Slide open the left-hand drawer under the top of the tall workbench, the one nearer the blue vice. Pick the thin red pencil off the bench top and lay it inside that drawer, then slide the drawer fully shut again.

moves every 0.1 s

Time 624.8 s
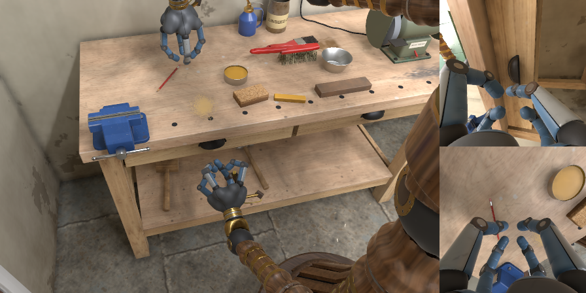C549 R465676508503600502531501405033t500473678i526500679m500527679r474500679e570607496 L498734440473478594557575533007t500493668i534500632m500466633r466500632e555686298

R464527502503493502500 L497514526500500500500t500498497
R469525502503494503500 L497513527
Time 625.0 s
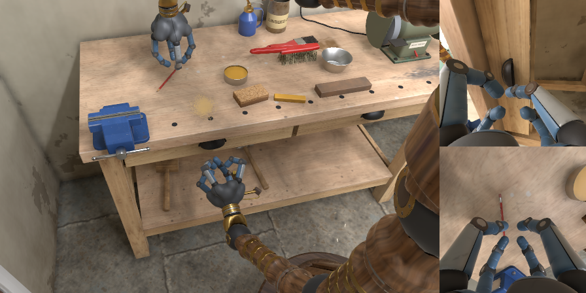C549 R457682509502600504535503407033t500473678i526500679m500527679r474500679e561606492 L497738446473478594557575534005t500491666i534500632m500466633r466500632e557685309

R477523501503496503500 L497510526
R483520500503497502500 L495507523499500500500
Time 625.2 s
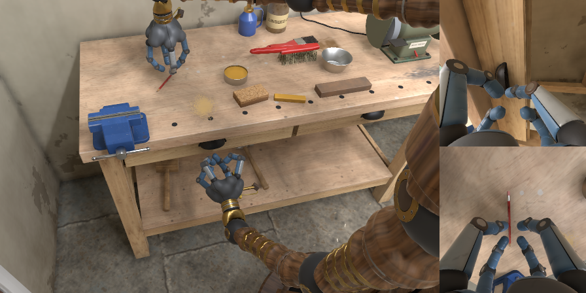C549 R453687509501600505538504408033t500473678i526500679m500527679r474500679e556607487 L496740452473478594557575534005t500491665i534500632m500466633r466500632e557684321

R489517499 L496503519
R493512498502499502500 L497500514
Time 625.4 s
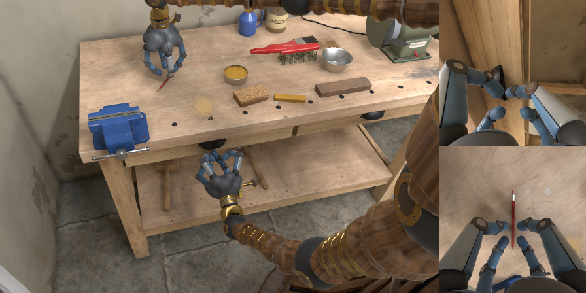C549 R450691509500600506539505408033t500473678i526500679m500527679r474500679e552608484 L495741456473478594557575534005t500491665i534500632m500466633r466500632e555682328

R497505498 L498499506
hold
